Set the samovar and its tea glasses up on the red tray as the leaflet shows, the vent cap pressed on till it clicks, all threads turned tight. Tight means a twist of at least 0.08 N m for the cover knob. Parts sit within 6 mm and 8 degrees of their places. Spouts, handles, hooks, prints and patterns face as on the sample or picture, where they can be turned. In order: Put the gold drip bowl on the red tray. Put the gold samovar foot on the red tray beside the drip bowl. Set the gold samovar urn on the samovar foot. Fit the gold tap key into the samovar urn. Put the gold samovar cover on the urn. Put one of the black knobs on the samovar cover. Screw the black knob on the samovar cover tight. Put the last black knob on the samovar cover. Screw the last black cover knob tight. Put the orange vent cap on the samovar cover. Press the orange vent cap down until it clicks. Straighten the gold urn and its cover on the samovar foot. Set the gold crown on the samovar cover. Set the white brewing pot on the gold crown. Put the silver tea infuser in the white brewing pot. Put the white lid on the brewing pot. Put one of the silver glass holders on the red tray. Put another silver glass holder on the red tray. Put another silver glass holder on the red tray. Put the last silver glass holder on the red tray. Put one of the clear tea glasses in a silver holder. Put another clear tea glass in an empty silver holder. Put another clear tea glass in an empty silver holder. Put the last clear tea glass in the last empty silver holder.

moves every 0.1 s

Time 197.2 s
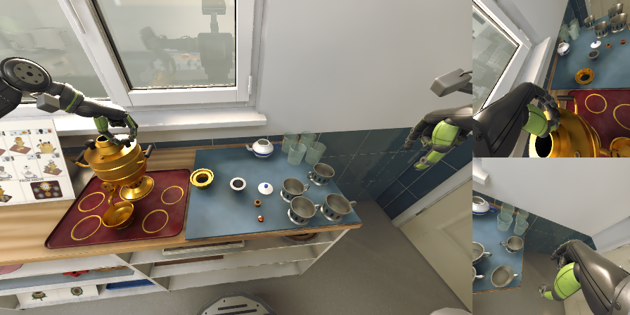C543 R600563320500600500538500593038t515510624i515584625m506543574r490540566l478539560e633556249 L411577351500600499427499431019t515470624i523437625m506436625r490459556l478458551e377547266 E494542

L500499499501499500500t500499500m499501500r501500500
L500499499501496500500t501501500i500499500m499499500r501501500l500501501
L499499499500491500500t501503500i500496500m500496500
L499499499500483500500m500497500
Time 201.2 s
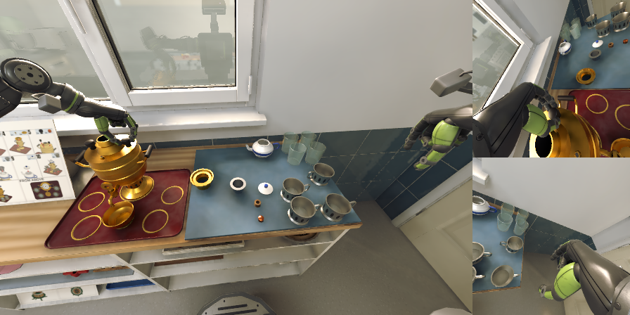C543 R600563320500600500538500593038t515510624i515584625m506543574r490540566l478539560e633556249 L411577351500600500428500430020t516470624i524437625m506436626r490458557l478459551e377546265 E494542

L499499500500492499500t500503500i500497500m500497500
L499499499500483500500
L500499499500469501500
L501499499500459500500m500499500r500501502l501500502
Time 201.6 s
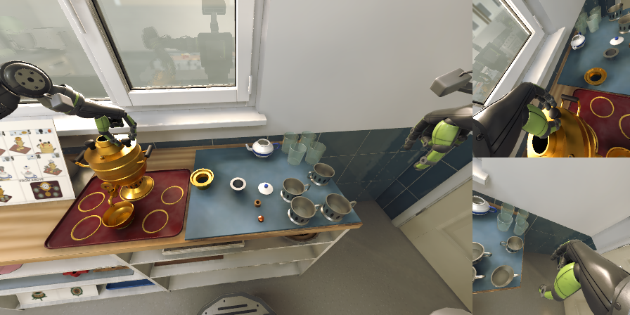C543 R600563320500600500538500593038t515510624i515584625m506543574r490540566l478539560e633556249 L411577351500600500450500414025t516473624i524434625m506433626r491459557l478460552e375545262 E494542

L501499499500455500500t499501500i500499500r499501504l500500503
L501499499500454500500m500499500r499501504l500501503e503486500
L501499500500452500500i500499500r499499505l501502503
L501499500500448500500i500499500r500499504l501502503
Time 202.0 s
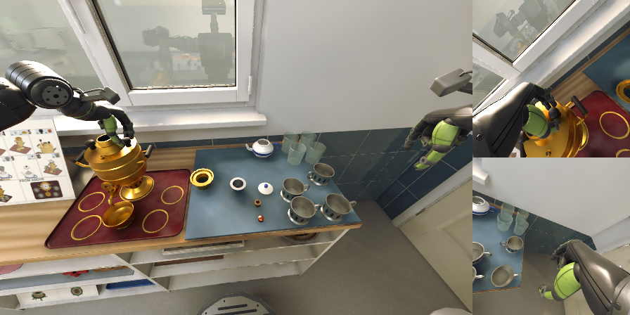C543 R600563320500600500538500593038t515510624i515584625m506543574r490540566l478539560e633556249 L411577351500600500515500401027t515474624i524433625m506432626r490460562l478461556e376540262 E494542

L500499500500452500500r500499503
L500499500501472500500r500500502l500500502
L499499500500491500500
Ll500499501
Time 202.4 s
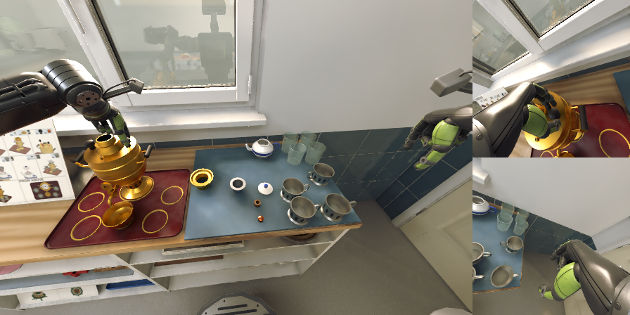C543 R600563320500600500538500593038t515510624i515584625m506543574r490540566l478539560e632556249 L411577352500600500556500417027t515474624i524432625m506432626r490460565l479462559e380537268 E494542

L499499498500500500500l500499501
hold
hold
L500500500499501500500t500495500i500504500m500506500
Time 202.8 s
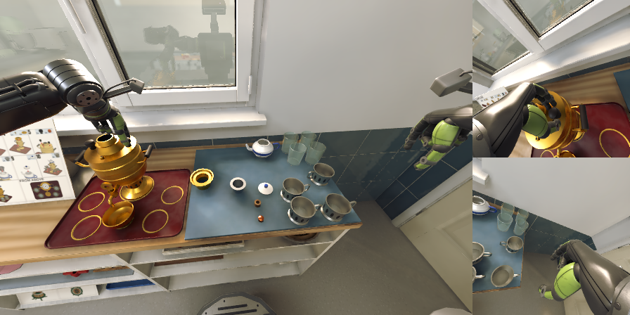C543 R600563320500600500538500593038t515510624i515584625m506543574r490540566l478539560e633556249 L411577351500600500557500417027t515474624i524432625m506432626r490460566l478461559e380537268 E494542

L500501500499502500500
L500501499500503500500i500504500
L500500499500506500500t500497499i500501500m500502499e498498496
L500500499500517500500t501490497i499503499m500505497r500500498l501500498
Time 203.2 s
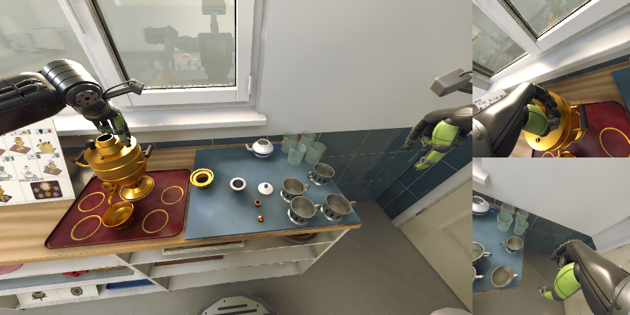C543 R600563320500600500538500593038t515510624i515584625m506543574r490540566l478539560e633556249 L411577352500600500552500415020t515471624i524436625m506435626r490460566l478461559e380537267 E494542

L499500499500529500500t501485495i499506498m500508496r500500497
L499500499500539499500t500491498i499503499m500505498r500500497l501499497
L499499499500546499500t500491498r500500497
L498499499500548500500t500490497i500503499m500506498r500500497l501500498
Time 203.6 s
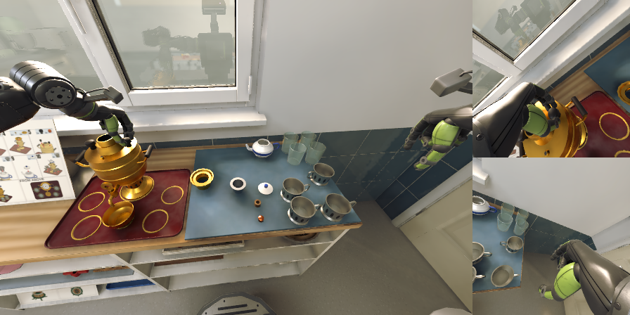C543 R600563320500600500538500593038t515510624i515584625m506543574r490540566l478539560e633556249 L411577351500600499500499400019t516470624i523436625m506436625r490460562l479460556e375542261 E494542

L498499499501548500500t500488496i500504498r500500497l500500498e498508500
L499499500501546500500t500487496i499505498m500507497r500500497l500500498
L499499500501540500500t499487496l500500498
L500499499500531500500t499486496i499506499r500499497l500499498
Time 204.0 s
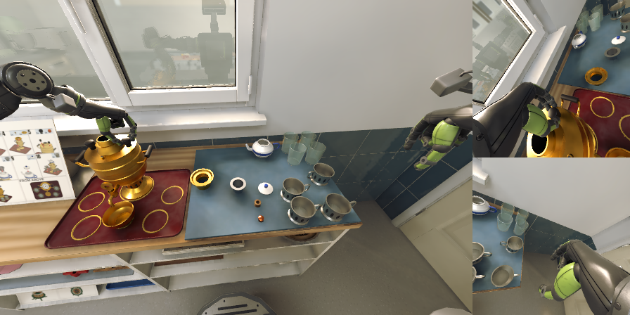C543 R600563320500600500538500593038t515510624i515584625m506543574r490540566l478539560e633556249 L411577351500600500439500420018t516469624i523436624m506436625r490460559l479460554e376545263 E494542

L500499499500517500500t499486495m499508497l500499498
Lt499490497i500504499m500506498
Lt499491497i500503499m500505498r500499499l500499499
Lt498492498l500499499
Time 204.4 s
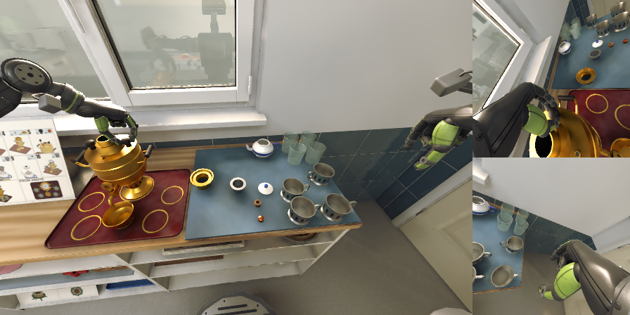C543 R600563320500600500538500593038t515510624i515584625m506543574r490540566l478539560e633556249 L411577351500600500428500430018t516469624i524436625m506436625r490459557l478459552e377546266 E494542

Lt499495499i499502500m500503499
L500498499500499500500t500499500i500501500m500501500r500501500l500501500
L500498499500496500500t500501500i500498500m500498500l500501501
L499498499500492500500t500502500i500497500m500497500
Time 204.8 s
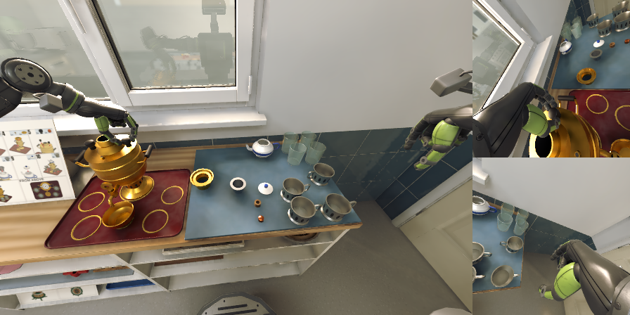C543 R600563320500600500538500593038t515510624i515584625m506543574r490540566l478539560e633556249 L411577351500600500430500429021t516471624i524436625m506435625r490459557l478459551e377546265 E494542

L499498499500484500500
L500499499500470500500i500499500
L501500499500459500500t500502500i500499500m500499500r500500503l501501502e495489487
L501499499500454500500i500499500r500501504l501502503
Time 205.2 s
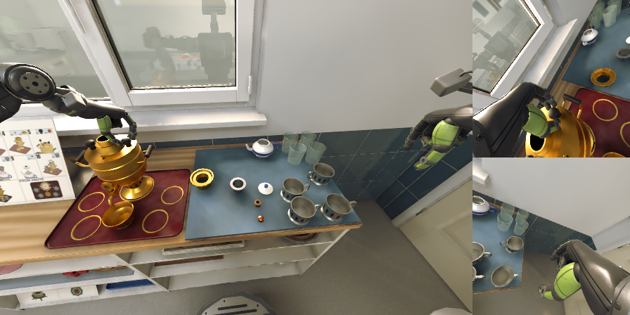C543 R600563320500600500538500593038t515510624i515584625m506543574r490540566l478539560e633556249 L411577351500600499464499407025t515472624i524433625m506432625r490459557l478460552e375544261 E494542

L501498499501454500500t500502500r500501507l501501505
L501499500500452500500i500499500
L500499500500449500500r499499503l500501502e514483517
L500499500501452500500r500500502l500500502
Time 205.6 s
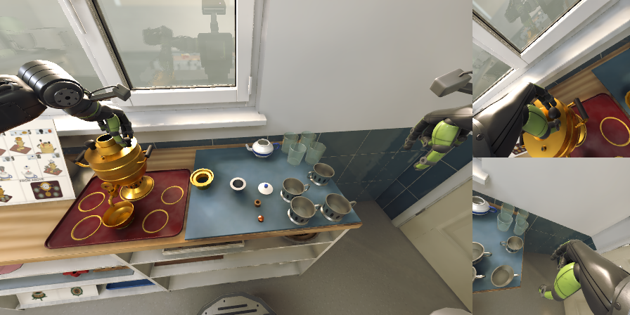C543 R600563320500600500538500593038t515510624i515584625m506543574r490540566l478539560e633556249 L411577351500600499534499406027t515474624i524432625m506432625r490460564l479461557e378538264 E494542

L500499500501471500500r500500502
L500499500500490500500
Ll500500501
hold
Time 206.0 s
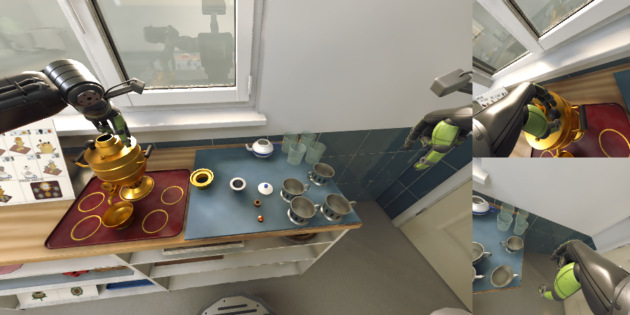C543 R600563320500600500538500593038t515510624i515584625m506543574r490540566l478539560e632556249 L411577352500600500557500418027t515474624i524432625m506432625r490460566l478461559e381536268 E494542

L499500498t500496500i500504500m500505500
L499500498499501500500
L499500499499502500500i500504500m500505500
L499500499499504500500t499500500i499500500m500501500
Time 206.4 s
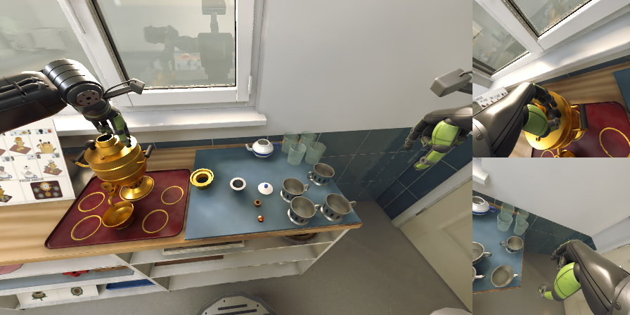C543 R600563320500600500538500593038t515510624i515584625m506543574r490540566l478539560e633556249 L411577351500600499555500417021t515471624i524435625m506436626r490460566l478461559e381536268 E494542

L499500498500508500500t500493498i499503499m500503498r500499498l501500499
L499500498500519499500t501487496i499505498m500506497r500500497l501500497
L499500499500532499500t501486496i500507498m500507497r500500497
L499499499500542500500t501486496i499507498r500500497l501500497
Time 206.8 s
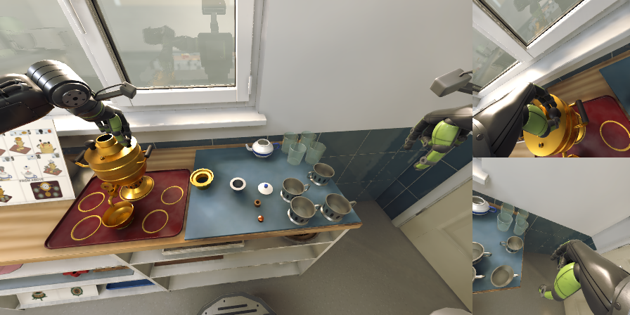C543 R600563320500600500538500593038t515510624i515584625m506543574r490540566l478539560e632556249 L411577351500600499530499405018t516470623i523436625m506437625r490460563l479461557e377539264 E494542

L499499499500547500500t501483495i499509498m499508497r500500497e490511486
L498499499500547500500t501481494m499509497r500500497l500499498
L498499499501547500500r500500497l500500498
L499499500501544499500t501483494m500508497l500500498
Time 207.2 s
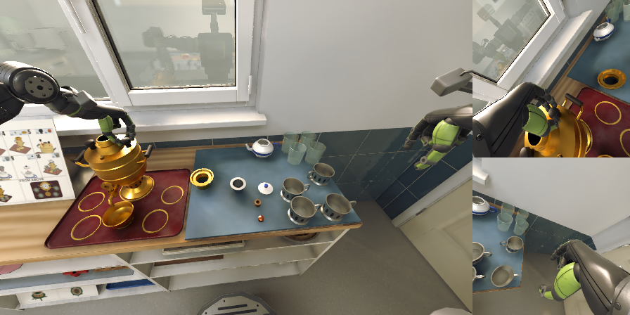C543 R600563320500600500538500593038t515510624i515584625m506543574r490540566l478539560e633556249 L410577351499600499462499407017t516469624i524436625m506437625r491460560l479460554e375543261 E494542

L499499500500540499500t500485495i499508497m500507497r500499497l500499498
L500499499500529500500t500487496i499507498
Lt500488496m500506498l500499499e504498507
L500499499t500490497i499505498m500505498r499499499l500499499
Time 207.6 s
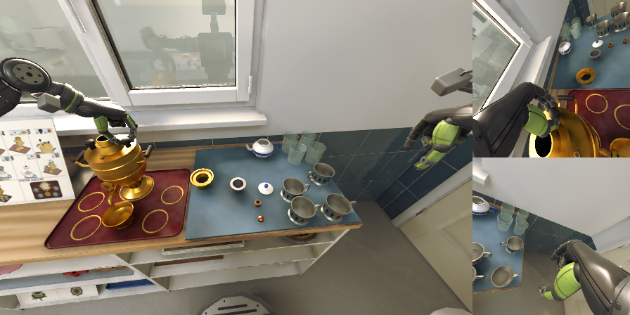C543 R600563320500600500538500593038t515510624i515584625m506543574r490540566l478539560e633556249 L411577351500600499428499430018t516469624i524436625m506437625r491459557l479459552e377545265 E494542

Lt499493498i499504499m500503499
L500499499500501500500r499499499l500499499
Lt499492498r500498499
L500499499500500500500
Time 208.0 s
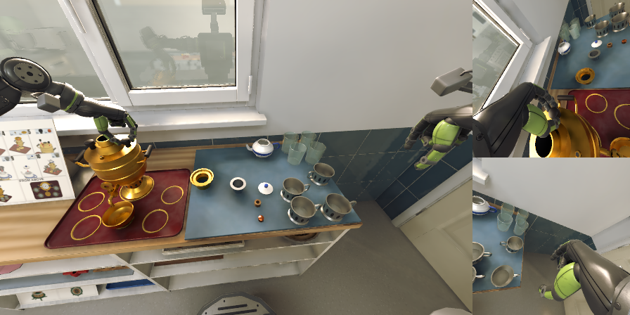C543 R600563320500600500538500593038t515510624i515584625m506543574r490540566l478539560e633556249 L411577351500600500428499431019t515470624i524436625m506437625r490458556l478458551e377545266 E494542

Lt500496499i500502499m500502499r500499500
L500499499501499500500t501500500i500499500m500500501r500501500
L500499499501495500500t500502500i500498500m500498500
L500499499500491500500t500503500i500497500m500497500r500501500
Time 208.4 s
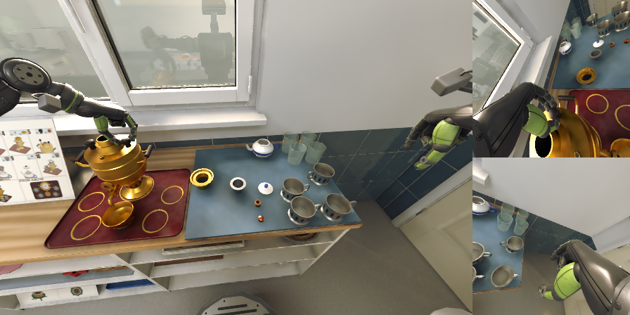C543 R600563320500600500538500593038t515510624i515584625m506543574r490540566l478539560e633556249 L411577351500600500430500429021t515472624i524435625m506436625r490458556l478458551e377545265 E494542

L500500500500480500500t500502500
L500499500500466500500i500499500
L500498499500458500500m500498500r500501502l501502502
L500499498500455500500r500501503l500501503e499487493
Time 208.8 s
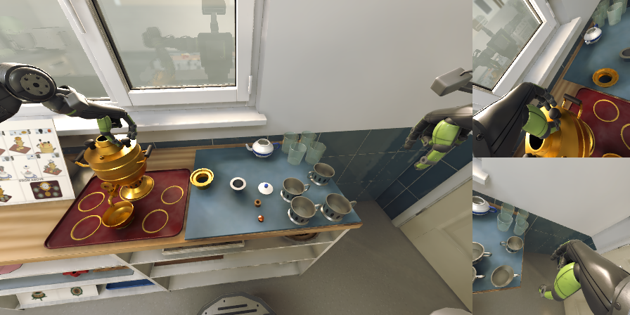C543 R600563320500600500538500593038t515510624i515584625m506543574r490540566l478539560e633556249 L411577351499600499467499406026t515473624i524433625m506433625r490459557l478459551e375543260 E494542

L501499499500454500500t500501500i500499500r500501503l500501503
L501499500500451500500r500499505
L501500501500447500500r500501505l501501505
L500499501501456500500r500501504e517485521
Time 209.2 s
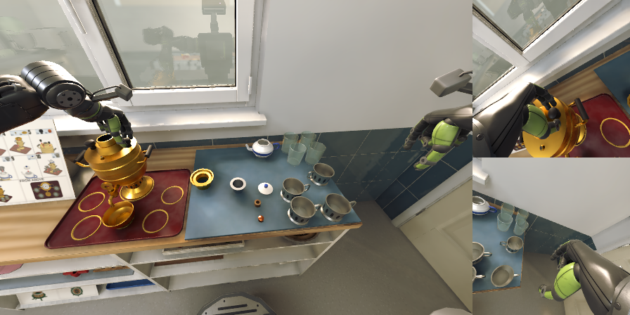C543 R600563320500600500538500593038t515510624i515584625m506543574r490540566l478539560e633556249 L411577351500600499538499407027t515474624i524432625m506432625r490459562l478460555e378538265 E494542

L500498500501476501500r500501503l501501504
Ll500500502
Lr500500502l500500501
hold
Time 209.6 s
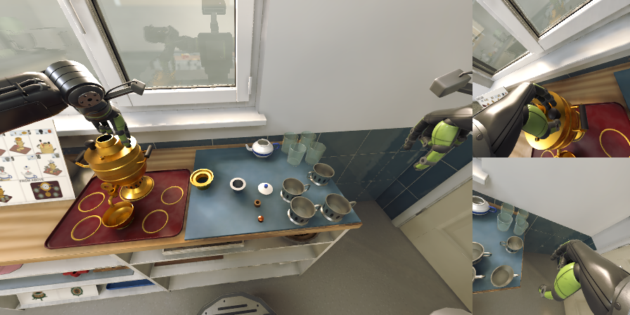C543 R600563320500600500538500593038t515510624i515584625m506543574r490540566l478539560e633556249 L411577351499600500556501417027t515474624i524432625m506432625r490460565l479461559e381535268 E494542

Lt500496500i500503500m501505500
L499500499500501499500
L499500499500502499500i500504500m500505500
L499499499500503499500t500501500i500501500m500501500
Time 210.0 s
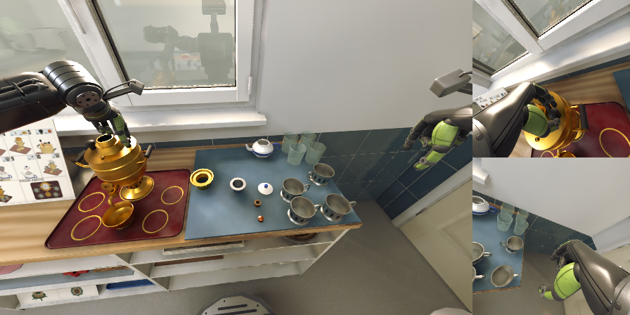C543 R600563320500600500538500593038t515510624i515584625m506543574r490540566l478539560e633556249 L411577351500600500556500417022t515472624i524435625m507435625r490460566l479461559e380535267 E494542

L499499499499510500500t500492498i499502499m500504498r500499499l500500499
L499500499499522500500t501482494i499506498m499509496r500500497l500500497
L499500499500534499500t502477492i499509497m499511495l501500497
L499499499500542499500t501479493r500500497
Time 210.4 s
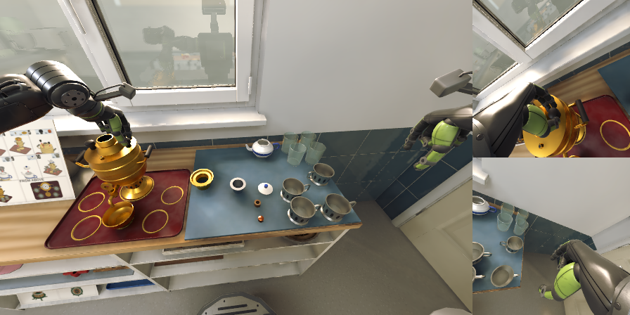C543 R600563320500600500538500593038t515510624i515584625m506543574r490540566l478539560e632556249 L411577351500600499527499404018t516469623i523437624m506437625r490460564l479461557e377539263 E494542

L499499499500545500500i499509498m500511496r500500497l501499498
L498499499501547500500r500500497l500500498e495510495
L498499499501547499500t500482494i498508498m500510496r500500497l500500498
L499499499500544499500t500484495i498507498r500500497l500500498
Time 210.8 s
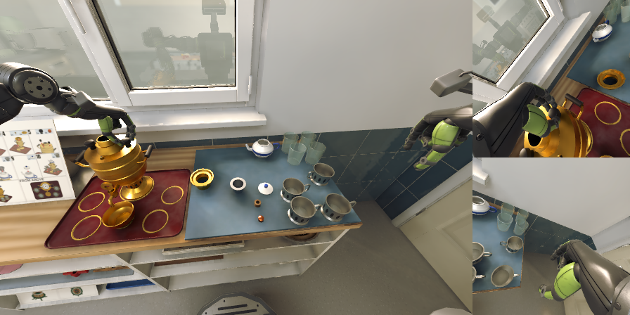C543 R600563320500600500538500593038t515510624i515584625m506543574r490540566l478539560e633556249 L410577351500600499461499408017t516469624i524437625m506437625r491460560l479460554e375543261 E494542

L500499500500539500500t499485496i499506498m500508497l500499498
L500499500501527500500t499487496i499505498m500507497r500499498l500499498
L500499499501512500500
Lt498490497i500503499m500505498r499499498l500499499
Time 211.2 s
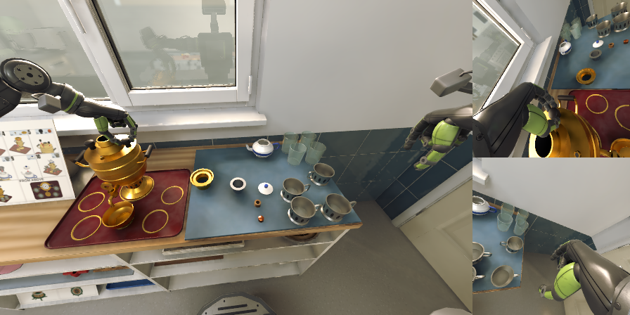C543 R600563320500600500538500593038t515510624i515584625m506543574r490540566l478539560e633556249 L411577351500600500428500430018t516469624i523437625m506437625r491459558l479459552e377546265 E494542

Lt498492497r499499499l500499499
Lt498493498i500503499m500505498
Lt500496499i499501500m500503499
L500499500500499500500t501500500i499500500m500499500r501500501l500501501
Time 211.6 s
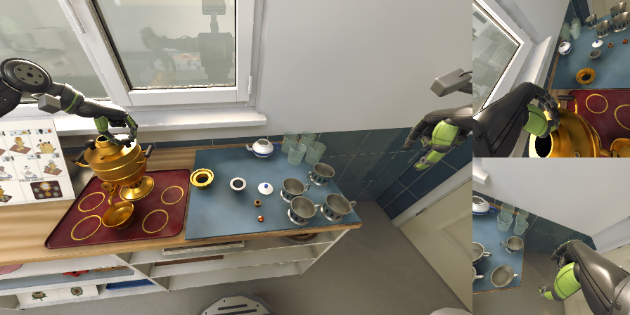C543 R600563320500600500538500593038t515510624i515584625m506543574r490540566l478539560e633556249 L411577351500600500428500430019t515470624i523436625m506436625r490459557l478458551e377546265 E494542

L500499500500495500500t501502500i500497500m500498500
L500499499500490500500t500502500i500497500m500497500e498494496
L500499499500479500500
L500499499500465500500i500501500
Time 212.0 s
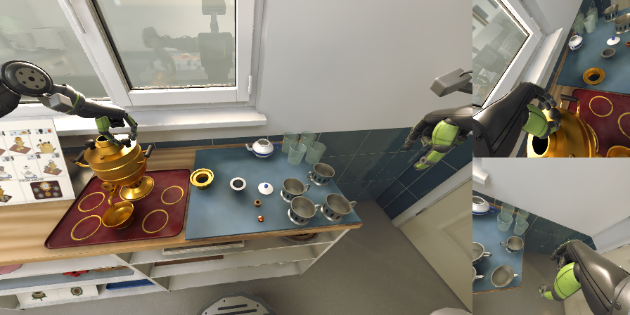C543 R600563320500600500538500593038t515510624i515584625m506543574r490540566l478539560e633556249 L411577351500600499447499415025t516473624i523433625m506433625r491459558l478459552e376544263 E494542

L500499499500457500500t500501500i500501500m500499500r500501501
L500499499500455500500i500499500m500499500r499500503l501501503
L501499499500454500500t499502500r499500504l500501503
L501499500500451500500r500500503e510483511
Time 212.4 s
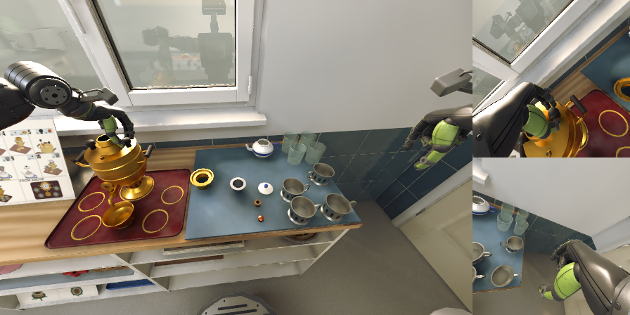C543 R600563320500600500538500593038t515510624i515584625m506543574r490540566l478539560e633556249 L411577351500600499511499401027t515474624i523433625m506432625r490459561l478460555e375540261 E494542

L501499501500447500500i500499501r500500502l500500502
L500499500501457500500r500500502
L500499500501478500500l501500502
L499499499500494500500r500500502
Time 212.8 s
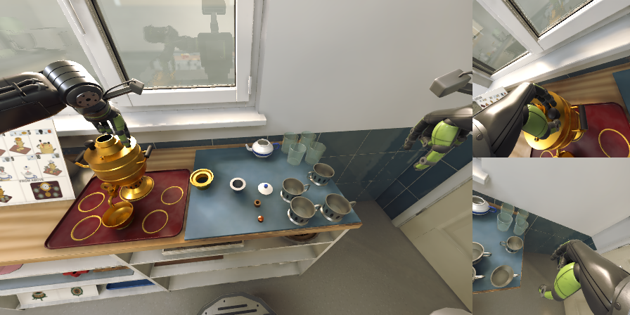C543 R600563320500600500538500593038t515510624i515584625m506543574r490540566l478539560e632556248 L411577352501600500557500418028t515475624i523432626m506432625r490459563l479460557e380535267 E494542

Lr500500502l500500502
Lr500500502
Ll500500502
Lt500497501i500506500m500505500
L500499500500501500500
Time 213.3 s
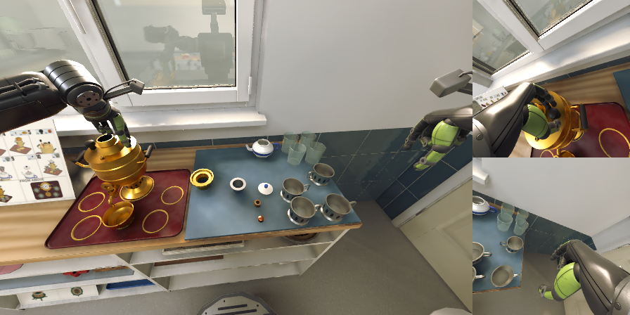C543 R600563320500600500538500593038t515510624i515584625m506543574r490540566l478539560e633556249 L411577351500600500556500417026t515474624i523433626m506433625r490459565l478461559e381535267 E494542

L500499500499502500500t500496500
L500500499499503500500t500498499i500502499m500501499
L500500499500506500500t500494498i500503498m500502498r500500499l501500499
L500499499501517500500t501489497i499505498m500504498r500500497l501500497
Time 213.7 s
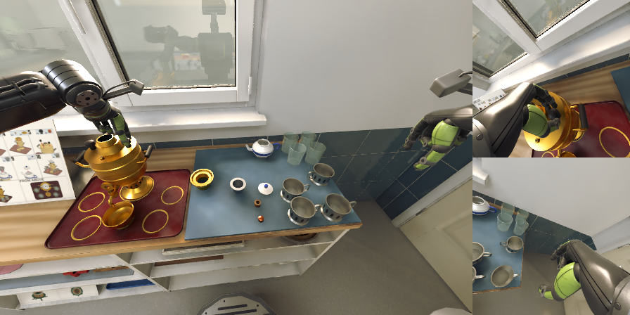C543 R600563320500600500538500593038t515510624i515584625m506543574r490540566l478539560e633556249 L411577352500600499552499415020t515472624i524437625m506436625r490459565l479461559e380536267 E494542

L499499499500529500500t501485496i499507498m500507498e488506483
L498499498500539500500i499507498r500500497l500500497
L498499499500544500500t500488496m500506498r500500497
L499499499500546499500t500487496l500500498
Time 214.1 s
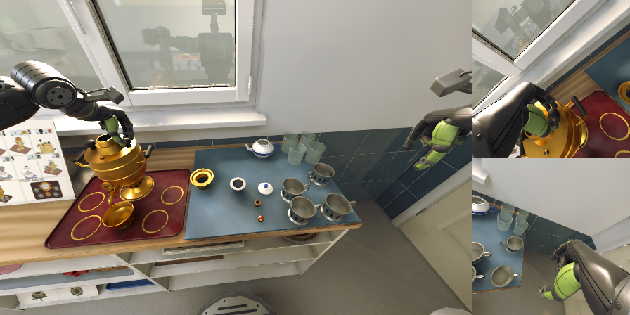C543 R600563320500600500538500593038t515510624i515584625m506543574r490540566l478539560e633556249 L411577351499600499502499400018t516470624i524438625m506437625r490459561l479460556e376540261 E494542

L499499499500546499500t500486496i499507498m500507497r500500497l501499498
L498499500501545499500l501499498
L499499500501541500500m500506498r500499497l500499498e505506512
L499499500501533500500t500487496i499506498l500500498
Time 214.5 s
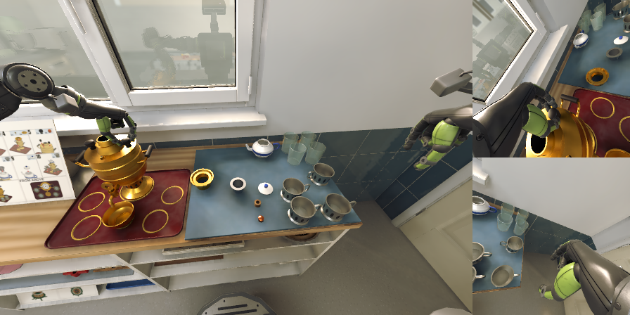C543 R600563320500600500538500593038t515510624i515584625m506543574r490540566l478539560e633556249 L411577351500600500441499419018t516470624i524438625m506437625r491459558l479459553e376544263 E494542

L500498499500519500500l500499498
L500499499500507500500t500488497r499499499
Lt500491498i499504499m500504498r499499499l500499499
Lt499493498i499503499
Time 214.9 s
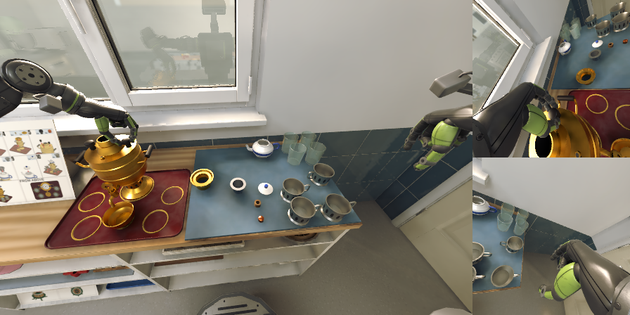C543 R600563320500600500538500593038t515510624i515584625m506543574r490540566l478539560e633556249 L411577351500600500428500431019t516471624i524438625m506436625r490458556l478458551e377545265 E494542

Lm500503499r500499499
Lt499494498
Lt500497500i500502500m500502500
L499498499500499500500t501500500i501500500m500500499r500501500
L499498499500495500500t500502500i500498500m500498500
L499499499500490500500t500503500i500497500m500497500
L499499499500479500500
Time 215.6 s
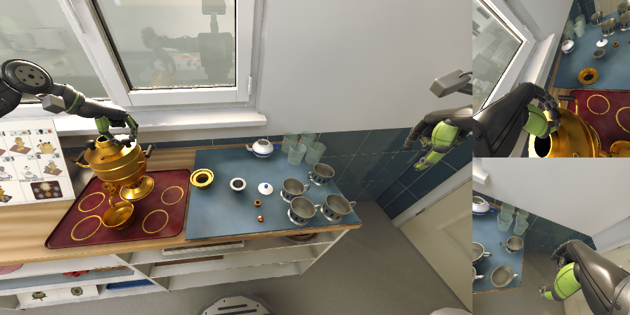C543 R600563320500600500538500593038t515510624i515584625m506543574r490540566l478539560e633556248 L411577351500600500434500425023t516473624i524436625m506434625r490458556l478458551e376545264 E494542

L499499499500466500500t500501500i500497500r500500501l500500501
L500499499500457500500m500499500r500501502l500500503e496488487
L501498499500454500500i500498500r500501506l500501503
L502499499500453500500m500499500r500501504l501502505
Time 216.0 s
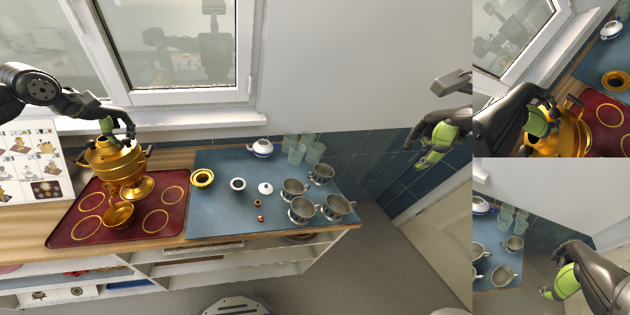C543 R600563320500600500538500593038t515510624i515584625m506543574r490540566l478539560e633556249 L411577351500600499485499401026t516474624i524433625m506433625r490459559l478459553e375540260 E494542

L501499500500451500500t499501500l501502504
L500499500500448500500r500500502l500500503e517482520
L500499500501458501500l500500502
L500499500501478501500i500499500r500500502l500500502
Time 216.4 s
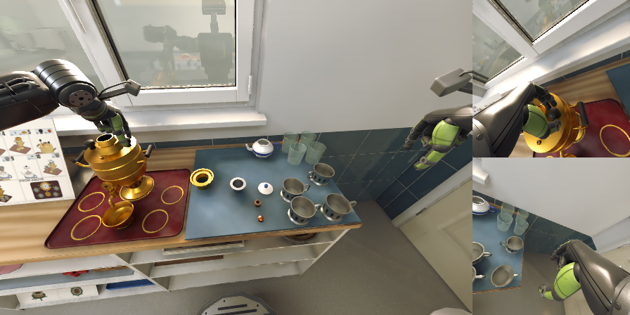C543 R600563320500600500538500593038t515510624i515584625m506543574r490540566l478539560e633556249 L411577351500600500552500414028t515475624i524432625m506432625r490460563l478460558e380534266 E494542

Lr500500502l501501502
Lr500500502
Lr500500502
hold
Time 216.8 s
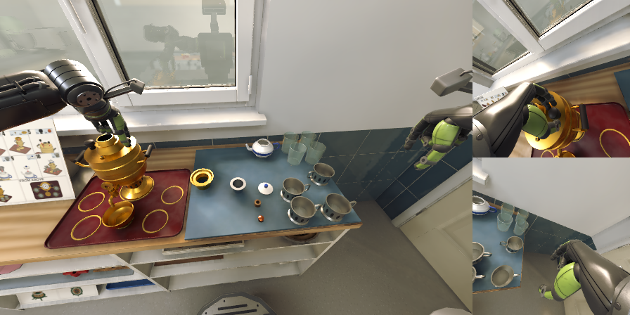C543 R600563320500600500538500593038t515510624i515584625m506543574r490540566l478539560e633556249 L411577352500600500556500417028t515475624i524431625m506432625r490460565l479461560e381534267 E494542

L500499499
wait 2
L500499499500501500500t500496500i500505500m500505500
L500500500500502499500
L499500500500503499500t500496500i500505500m500505500
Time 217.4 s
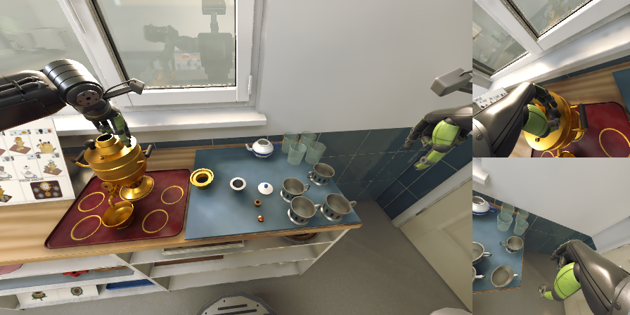C543 R600563320500600500538500593038t515510624i515584625m506543574r490540566l478539560e633556249 L411577352500600500555500416021t515472624i524436625m506435625r490460566l479461560e381534267 E494542

L499500499500506500500t500499500i499501500m500501500
L499499499500517500500t501493498i499502499m500503499r500500499l500500499
L499500499500529500500t501490497i499504499m500504498r500500497l500500497
L499500499500539500500t500489497m500505498
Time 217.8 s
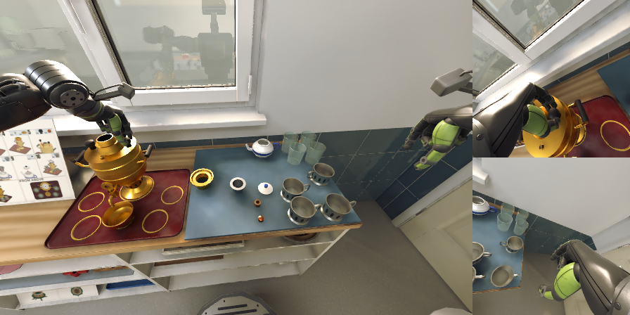C543 R600563320500600500538500593038t515510624i515584625m506543574r490540566l478539560e632556249 L411577352500600500526500404019t516470624i523437625m506436625r490460564l479461558e378537264 E494542

L499499499500544499500t500489497i499505498m500505498r500500497l501500497e489511486
L499499499500546499500t500488497i499506498m500506498r500500497l501499497
L499499499500546500500t500487496m500507497
L499499499501545500500t500486496i499506498r500500497l500500498
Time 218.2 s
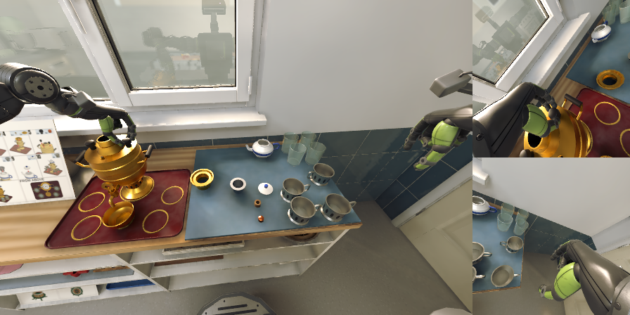C543 R600563320500600500538500593038t515510624i515584625m506543574r490540566l478539560e633556249 L411577351500600499460499408018t516470624i523437625m506437625r490460560l479460554e375542260 E494542

L499499499501541500500t500485496i499508498m500508497l500500498
L499499499501533500500r500499497l500500498
L500499499500519500500
L500499499500507500500t499489497i499505499m500506498l500499499
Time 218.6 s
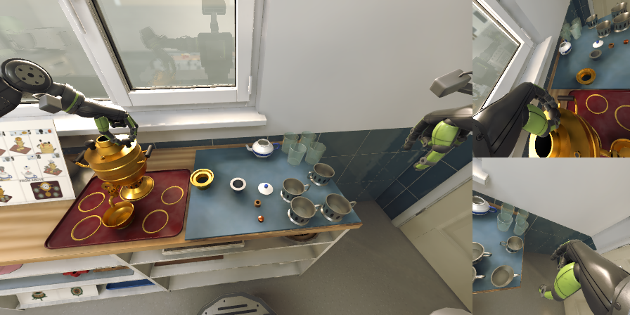C543 R600563320500600500538500593038t515510624i515584625m506543574r490540566l478539560e633556248 L411577351500600500428500431018t516470624i523438625m506437625r491459557l479460552e377545265 E494542

Lt499491498i500504499m500505499r499499499l500499499
Lt498492498i500503499m500504499
Lt499495499i500502499m500503499
L500499499500499501500t500498500i499501500m500501500r501500500
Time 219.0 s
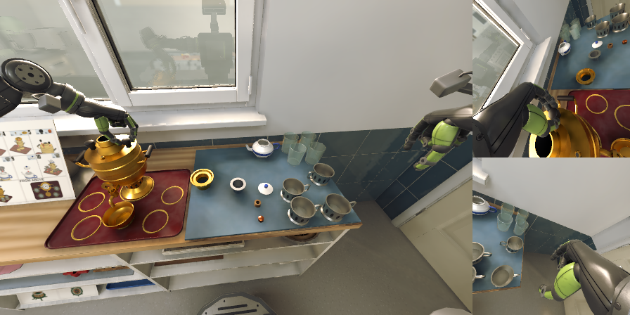C543 R600563320500600500538500593038t515510624i515584625m506543574r490540566l478539560e633556249 L411577351500600500428500431019t515471624i524437625m506436625r490458557l479459552e377545266 E494542

L499499499500497501500t501501500i499499500m500499500
L499499499500493500500t501503499i500497500m500497499
L499499499500486500500i500496500m500497499
L500499499500472500500t500502500
